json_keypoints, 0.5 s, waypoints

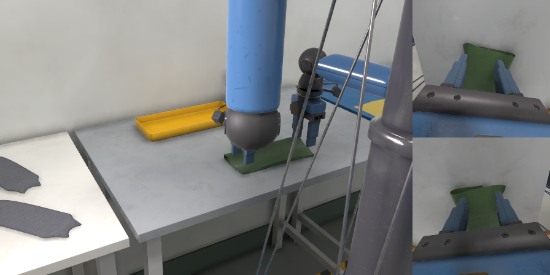R 304 -140 42, 0 1 -100, -100 3 0, 51. L 308 70 42, 0 0 -100, 100 -2 0, 50. Base. Camera -506 643 574, 78 -44 -44, -49 -87 0
{"right": {"points": [303.2, -140.5, 161.8, 339.0, -140.7, 41.9, 268.3, -138.9, 41.7]}, "left": {"points": [307.0, 70.5, 162.1, 342.6, 69.3, 42.3, 272.4, 70.8, 42.0]}, "base": [0.0, 0.0, 0.000]}

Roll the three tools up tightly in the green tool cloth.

{"right": {"points": [304.9, -141.7, 132.5, 340.6, -142.4, 12.6, 270.0, -140.6, 12.4]}, "left": {"points": [310.0, 71.9, 132.8, 344.9, 70.9, 12.8, 274.7, 72.4, 12.9]}, "base": [-0.1, 0.0, 0.000]}
